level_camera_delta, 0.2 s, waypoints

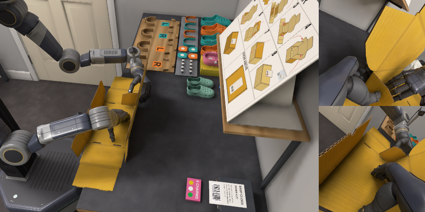R -161 821 625, 6 100 0, 16 -1 99, 87, tips 16 -4 125, 21 98 126, 3 98 125, -12 98 122, -27 98 105. L -87 772 769, -39 30 -87, -92 -7 38, 37, tips 14 -20 125, 21 -73 126, 4 -71 125, -12 -72 122, -27 -72 109. Base. Camera 1618, 2 73 68, 100 -2 0

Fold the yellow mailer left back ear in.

R500512496497501501485t499501500i500498500m499494502r500500500l500500500 L500499490497494504494t501495500i500499500m500505500r500505500l500505500 B500500500
